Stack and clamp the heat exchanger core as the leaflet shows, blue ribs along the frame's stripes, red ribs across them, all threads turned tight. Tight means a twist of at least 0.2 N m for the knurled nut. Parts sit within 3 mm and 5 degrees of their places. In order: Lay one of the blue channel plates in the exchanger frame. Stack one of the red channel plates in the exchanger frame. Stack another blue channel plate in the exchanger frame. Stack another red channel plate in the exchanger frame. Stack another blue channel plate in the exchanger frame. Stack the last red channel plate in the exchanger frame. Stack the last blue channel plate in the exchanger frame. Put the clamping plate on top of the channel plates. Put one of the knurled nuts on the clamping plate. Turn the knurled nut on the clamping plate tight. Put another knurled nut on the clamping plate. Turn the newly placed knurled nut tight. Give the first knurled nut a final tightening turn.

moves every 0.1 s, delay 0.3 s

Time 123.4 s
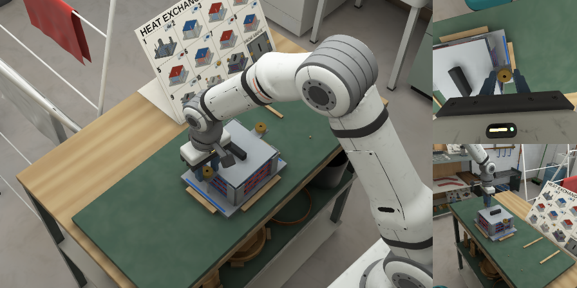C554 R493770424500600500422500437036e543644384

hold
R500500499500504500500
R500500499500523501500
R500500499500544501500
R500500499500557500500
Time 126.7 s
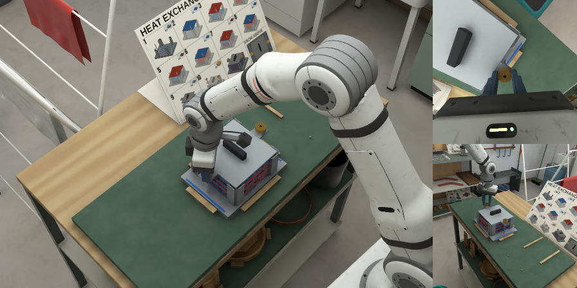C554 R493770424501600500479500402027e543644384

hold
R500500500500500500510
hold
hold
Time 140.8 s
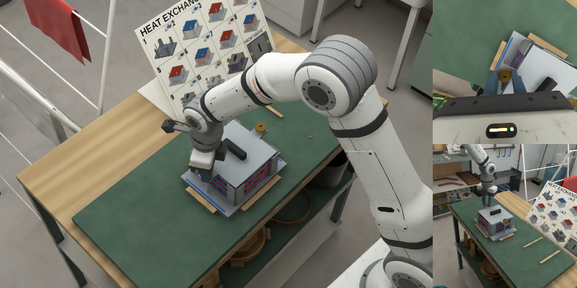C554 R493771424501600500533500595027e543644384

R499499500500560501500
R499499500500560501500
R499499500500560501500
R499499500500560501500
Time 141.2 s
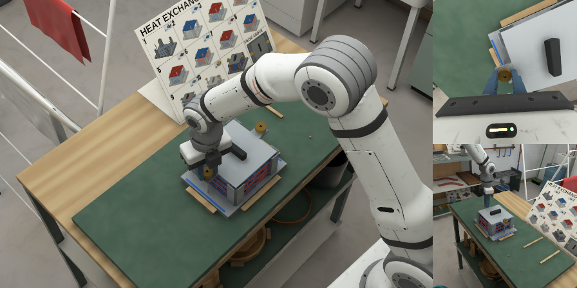C554 R493771423501600500596499529027e543644384

R500499500500560501500
R500499500500560501500
R500499500500561501500
R500499500500561501500
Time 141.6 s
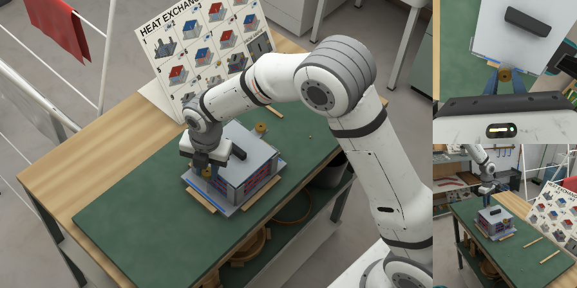C554 R493771424501600500586499449027e543644384

R500499500501560501500
R500499500501560501500
R500499500500556500500
R500499500500537500500
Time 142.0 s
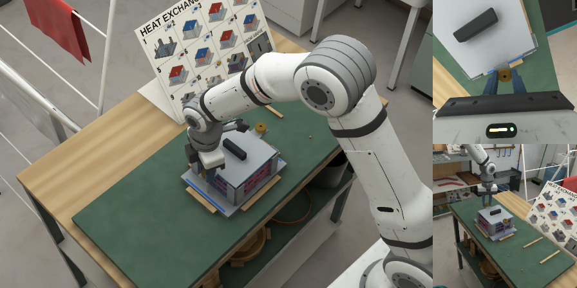C554 R493771424500600499520499402027e543644384

R500499500500516500500
hold
hold
hold
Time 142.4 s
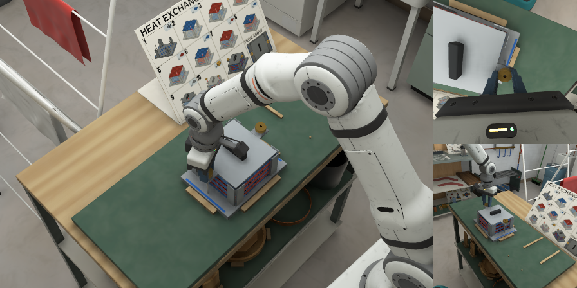C554 R493771424500600500458500409027e543644384

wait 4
R500498500500500500510
R500498500500500500509
hold
hold
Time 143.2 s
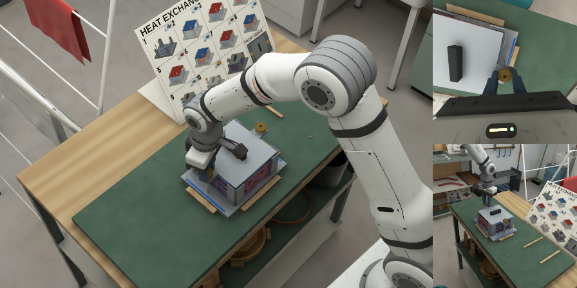C554 R493771424500600500457500410028e543644384

R500501500500487500500
R500500500500465500500
R500500499500448500500
R500500499500441500500
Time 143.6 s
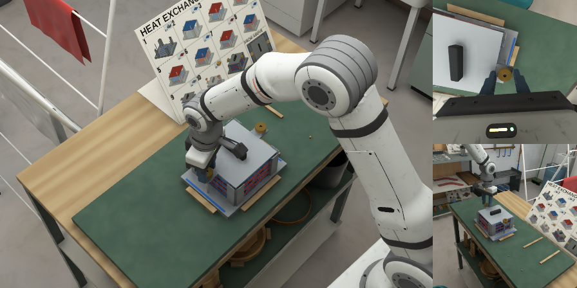C554 R493770424500600500462500408036e543644384

R500500500500440500500
R500500500500440500500
R500500500501440500500
R500500500501440500500
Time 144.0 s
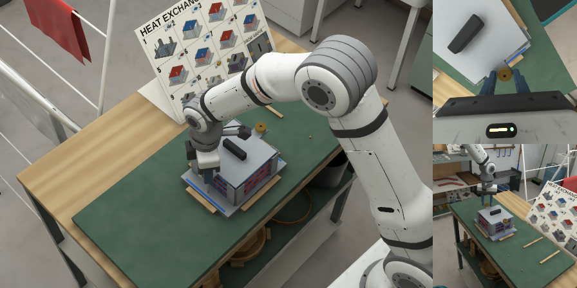C554 R493770424500600500537500407036e543644384

R501499500500440500500
R501499500500440499500
R500500500500440499500
R500500499500440500500
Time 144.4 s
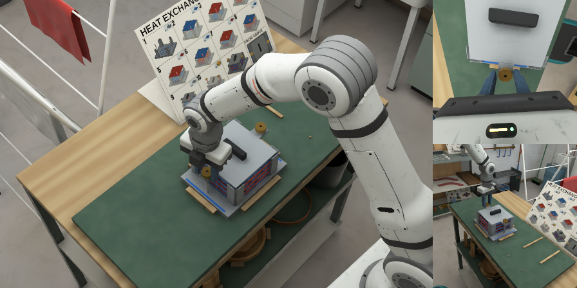C554 R493770424500600500593500464036e543644384

R500500500500440500500
R500499500501440500500
R500500500501440500500
R500500500500440499500
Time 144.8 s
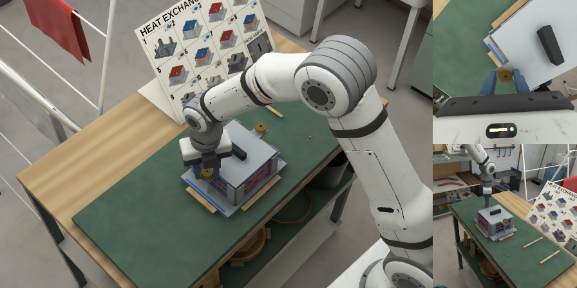C554 R493770424500600500589500545036e543644384

R501500500500440499500
R500500500500440500500
R500500500500440500500
R500499500501440500500
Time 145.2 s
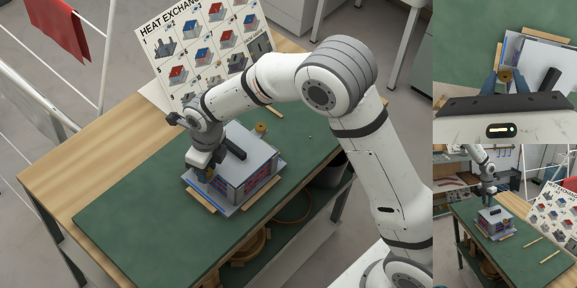C554 R493770424500600500536500593036e543644384

R500499500501440500500
R500499499501440500500
R500500500500440499500
R500500500500440499500
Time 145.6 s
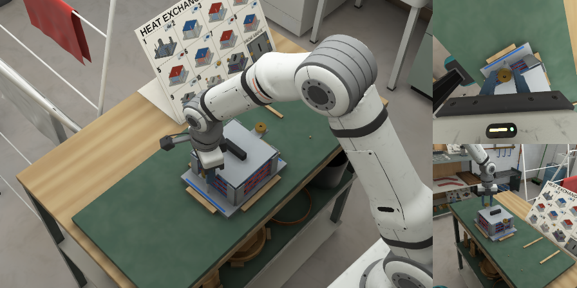C554 R493770424500600500456500590036e543644384

R500500500500440500500
R500500500500440500500
R501500500500440500500
R500500500500440500500
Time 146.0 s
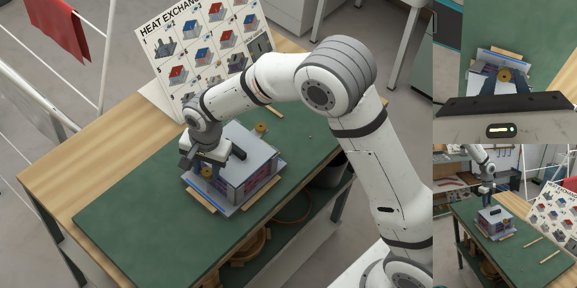C554 R493770424501600500404501527036e543644384

R500500500500452500500
R500499500501474500500
hold
hold
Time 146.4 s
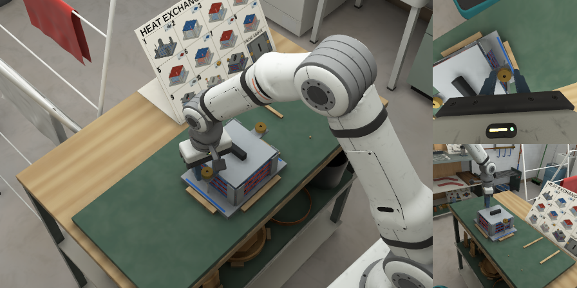C554 R493770424500600500415500448036e543644384

hold
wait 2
R501501500
hold
hold
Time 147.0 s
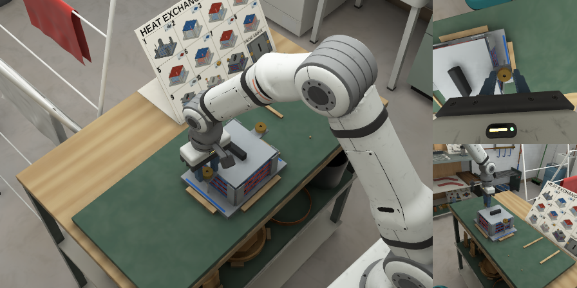C554 R493770424500600500422501437036e543644384

hold
R500500500500500500478
hold
hold
hold
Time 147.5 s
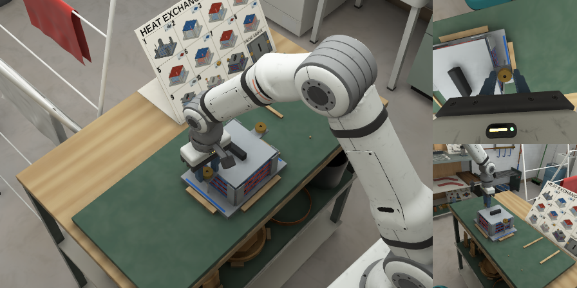C554 R493771424500600500422501437036e543644384

R500499500500504500500
R500499500499523501500
R500499500499545501500
R500499500500557501500
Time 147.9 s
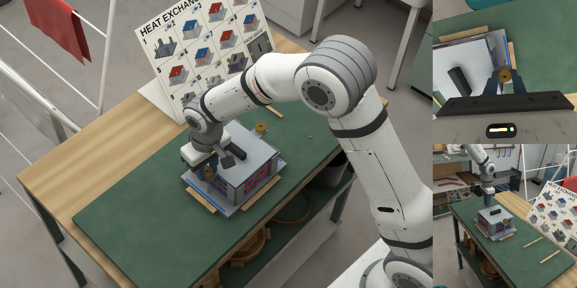C554 R493771424500600500421501438028e543644384

R500499500500560500500
R500499500500560500500
R499499500499560501500
R499499500499560501500
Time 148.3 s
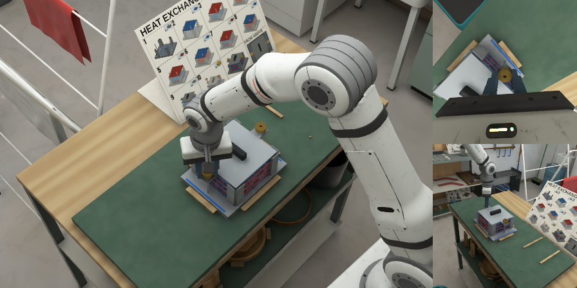C554 R493771424500600500400500503027e543644384

R499499500500560501500
R499499500500560500500
R499499500500561500500
R499499500500561501500
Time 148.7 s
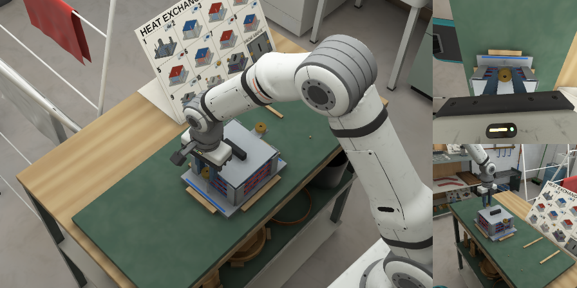C554 R493771424500600500427500569027e543644384

R499499500500560501500
R499500500500560501500
R499500500500560501500
R499499500500560501500
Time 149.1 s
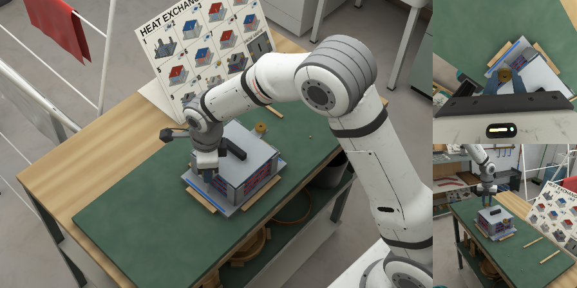C554 R493771424500600500502500600027e543644384

R499499500500560501500
R499499500500561501500
R499499500499561501500
R499500500499560501500
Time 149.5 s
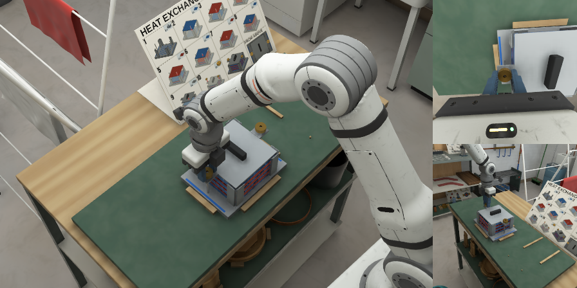C554 R493771424501600500582499558027e543644384

R499500500500560501500
R499500500500561501500
R500500500500561501500
R500500500500561501500
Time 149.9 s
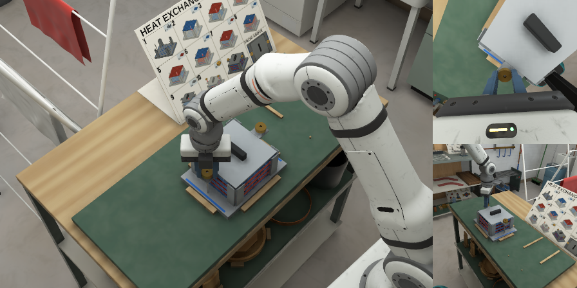C554 R493771424501600500598499479027e543644384

R500500500500560501500
R500500500500560501500
R500500500500557500500
R500500500500538500500
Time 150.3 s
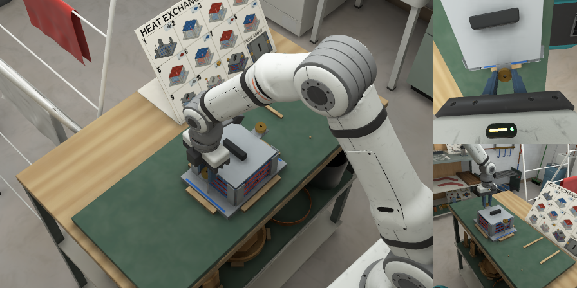C554 R493771424500600500550500413028e543644384

R500499500500516500500
hold
hold
hold
